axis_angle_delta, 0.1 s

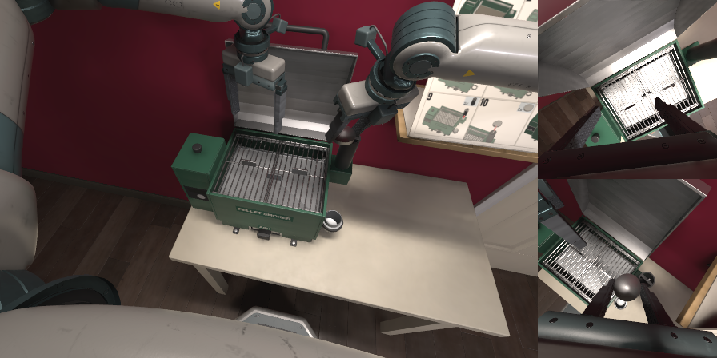R 563 -67 353, 29 17 -94, 50 -87 0, 56. L 600 150 327, 0 0 -100, -35 -94 0, 120. Base. Head 12 55. Camera 127 15 760, 56 12 -82, 21 -98 0

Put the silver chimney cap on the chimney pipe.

right position: 3.8 -2.8 0.9; rotation: 0.01 -0.96 -0.28 0.3; gripper: 4.6
left position: 0.0 0.0 0.0
base: 0.0 0.0 0.0
